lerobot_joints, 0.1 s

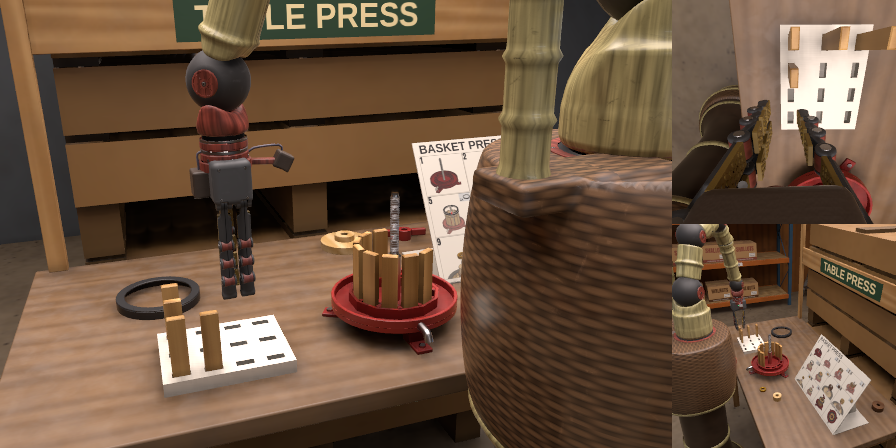R joints -53 23 46 90 -1 21 -36, 334 401 171, 0 -1 -100, 100 0 0, 30. Torso joints 420. Base. Camera -479 543 526, 89 -33 -32, -35 -94 -2
{"j1.pos": -52.9, "j2.pos": 22.6, "j3.pos": 45.8, "j4.pos": 90.4, "j5.pos": -0.8, "j6.pos": 21.1, "j7.pos": -36.4, "grip.pos": 23, "t1.pos": 419.8, "forward.pos": 0.0, "left.pos": 0.0, "turn_left.pos": 0.0}

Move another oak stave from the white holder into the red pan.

{"j1.pos": -53.9, "j2.pos": 27.0, "j3.pos": 44.2, "j4.pos": 85.4, "j5.pos": -0.5, "j6.pos": 22.8, "j7.pos": -34.4, "grip.pos": 23, "t1.pos": 419.8, "forward.pos": 0.2, "left.pos": 0.0, "turn_left.pos": 0.0}
